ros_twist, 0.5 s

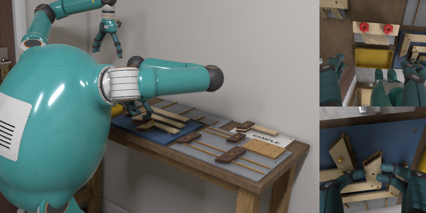R 355 -71 25, 21 5 -98, 6 100 7, 26, tips 0 -24 130, 12 23 131, -12 14 128. L 439 198 237, 0 0 -100, 0 -100 0, 126, tips 0 75 145, 12 -74 147, -12 -74 147. Base. Camera -854 -1062 640, 76 56 -34, 61 -79 5

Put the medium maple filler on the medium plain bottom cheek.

right_twist: {linear: {x: 0.000, y: 0.000, z: -0.012}, angular: {x: 0.00, y: 0.00, z: 0.00}}
right_gripper: {position: 0.011}
right_thumb: {thumb_x: 0.000, thumb_y: 0.000, thumb_z: 0.000}
right_index: {index_x: 0.000, index_y: 0.000, index_z: 0.000}
right_middle: {middle_x: 0.000, middle_y: 0.000, middle_z: 0.000}
left_twist: {linear: {x: 0.000, y: 0.000, z: 0.000}, angular: {x: 0.00, y: 0.00, z: 0.00}}
left_gripper: {position: 0.126}
left_thumb: {thumb_x: 0.000, thumb_y: 0.000, thumb_z: 0.000}
left_index: {index_x: 0.000, index_y: 0.000, index_z: 0.000}
left_middle: {middle_x: 0.000, middle_y: 0.000, middle_z: 0.000}
cmd_vel: {linear: {x: 0.000, y: 0.000}, angular: {z: 0.000}}
